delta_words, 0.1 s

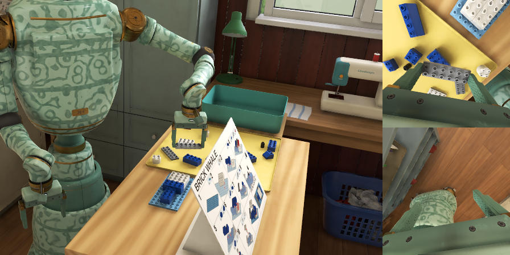R -413 866 1076, 0 100 0, -84 0 -55, 110. L 38 697 1331, -1 100 1, -99 -1 -10, 95. Base. Camera 1579, 3 43 90, 100 -7 0

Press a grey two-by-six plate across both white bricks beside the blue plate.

R right 0 tipaway 0 L left 18 down 1 near 56 cw 9 close 10 B500500500
